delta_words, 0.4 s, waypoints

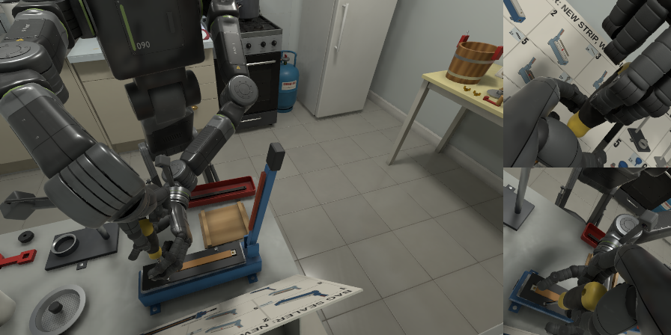R -198 403 257, 2 99 -15, -19 15 97, 26, tips 15 27 124, 24 68 125, 6 68 126, -10 42 56, -22 42 51. L -213 468 237, -56 17 -81, -82 0 57, 48, tips 15 -15 124, 23 -78 125, 6 -78 125, -10 -40 66, -21 -39 60. Base. Camera 659, -1 68 74, 100 1 0

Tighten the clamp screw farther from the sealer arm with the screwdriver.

R right 2 down 3 away 1 close 15t501521493i498488496m500488495r500500500l500500500 L right 0 close 15t500494500i500508500m500509500r500500499l500500500 B500500500
